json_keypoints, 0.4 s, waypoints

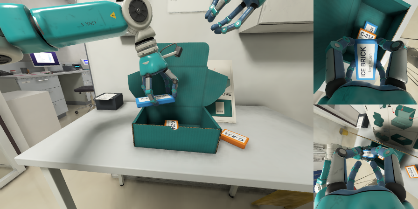R 550 -115 1159, 30 74 -60, -41 -47 -78, 37, tips 0 -26 123, 25 0 123, 0 25 123, -25 0 123. L 512 24 954, 12 -31 -94, -42 -88 23, 72, tips 0 41 123, 41 0 123, 0 -44 123, -45 0 123. Base. Head 6 21. Camera 170 9 1050, 93 9 -35, 10 -100 0
{"right": {"points": [514.4, -203.9, 1231.2, 561.6, -101.5, 1181.1, 538.1, -128.5, 1136.4], "thumb": [0.0, -25.6, 123.1], "index": [25.0, 0.0, 123.0], "middle": [0.0, 25.0, 122.8], "ring": [-24.7, 0.0, 123.0]}, "left": {"points": [498.1, 61.0, 1067.5, 492.8, -16.2, 964.9, 531.6, 64.7, 943.5], "thumb": [0.0, 41.4, 123.4], "index": [41.1, 0.0, 123.3], "middle": [0.0, -44.3, 123.1], "ring": [-44.5, 0.0, 123.1]}, "base": [0.0, 0.0, 0.000], "head": [0.097, 0.358]}

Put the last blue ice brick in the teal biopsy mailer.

{"right": {"points": [561.2, -156.3, 1235.8, 607.1, -53.0, 1186.5, 570.1, -71.5, 1146.7], "thumb": [0.0, -25.2, 122.5], "index": [25.6, 0.0, 123.2], "middle": [0.0, 25.4, 122.9], "ring": [-25.0, 0.0, 123.1]}, "left": {"points": [516.7, 21.5, 1045.4, 494.2, -46.3, 941.5, 545.0, 9.0, 923.2], "thumb": [0.0, 41.2, 123.5], "index": [41.2, 0.0, 123.2], "middle": [0.0, -11.3, 114.1], "ring": [-11.5, 0.0, 114.1]}, "base": [-0.2, 0.0, 0.000]}
